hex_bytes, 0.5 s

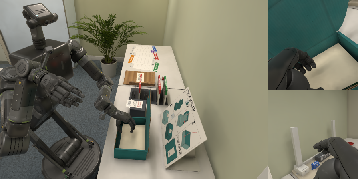R -186 388 508, 82 57 2, 32 -43 -84, 96, tips 15 -12 123, 21 106 124, 4 106 125, -13 107 122, -28 104 102. L -15 790 693, 20 97 -16, -98 21 5, 48, tips 15 -14 124, 21 -77 126, 4 -77 125, -13 -78 122, -27 -79 109. Base. Camera 877, 2 58 82, 100 -4 0

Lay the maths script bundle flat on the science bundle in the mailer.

80080080080080080000080080080080080080080080080080080080080080080069871E51781082A7DAB7380279F7FD8008497FB8008467FB800838801800826800800800800
